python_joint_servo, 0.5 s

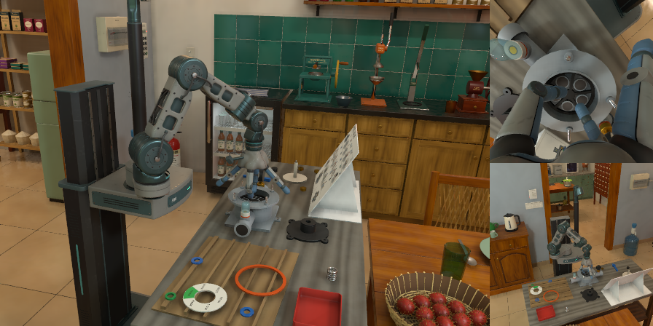R joints 52 -99 20 112 0 48 -48, 407 135 103, 1 0 -100, -10 99 0, 28, tips 0 -24 157, 124 0 138, 0 24 158, -124 0 138. Torso joints 583. Base. Camera 816 -1187 705, -30 89 -34, 94 33 3
arm.servo_j([0.903, -1.734, 0.345, 1.959, 0.007, 0.835, -0.845])
arm.gripper.move(0.028)
arm.move_thumb(0.000, -0.024, 0.157)
arm.move_index(0.124, 0.000, 0.138)
arm.move_middle(0.000, 0.024, 0.158)
arm.move_ring(-0.124, 0.000, 0.138)
torso.move(0.583)
base.move(0.000, 0.000, 0.000)

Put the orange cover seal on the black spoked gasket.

arm.servo_j([0.877, -1.704, 0.246, 1.912, 0.002, 0.986, -0.844])
arm.gripper.move(0.029)
arm.move_thumb(0.000, -0.023, 0.157)
arm.move_middle(0.000, 0.023, 0.158)
